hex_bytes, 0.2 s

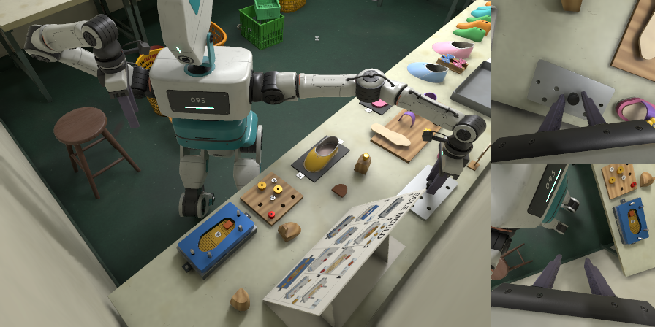R -347 645 714, 0 100 0, 24 0 -97, 57. L 582 916 638, 0 100 0, 32 0 95, 42. Base. Camera 954, -3 77 63, 100 4 0

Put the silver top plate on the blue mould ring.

8008008008008008008D080080C809800800800FCF800800800
